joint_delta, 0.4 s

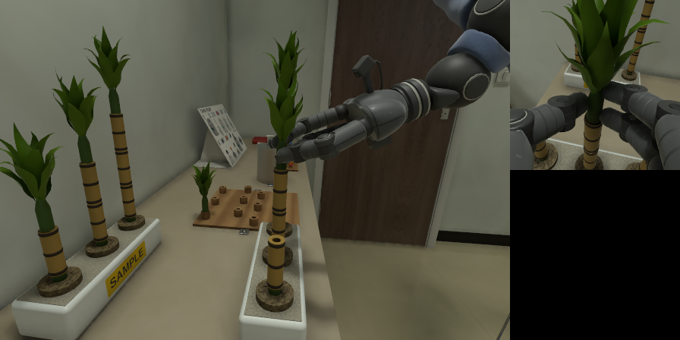R joints 130 3 -117 117 -65 -40 -77, 808 168 255, 90 18 -40, 20 -98 1, 10, tips 0 -17 176, 15 15 178, -15 16 178. Torso joints 464. Base. Camera 796 566 344, 15 -94 -29, -99 -16 1

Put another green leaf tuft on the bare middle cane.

R499500500500501501499509t500495500i500505500m500505500 B500500500
